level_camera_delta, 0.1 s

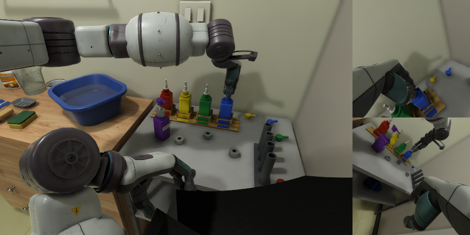R -19 395 248, 35 92 -17, 68 -12 72, 50, tips 22 23 154, 30 93 155, 6 93 154. L 199 352 689, 4 100 4, -44 5 -89, 0, tips 22 -47 153, 30 -69 154, 5 -67 154. Base. Camera 1306, -1 57 82, 100 2 0

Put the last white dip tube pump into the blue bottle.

R500500500500500500501t500500500i500499500m500500500 L500500500500500500499t499500500i500499500m500499500 B500500500
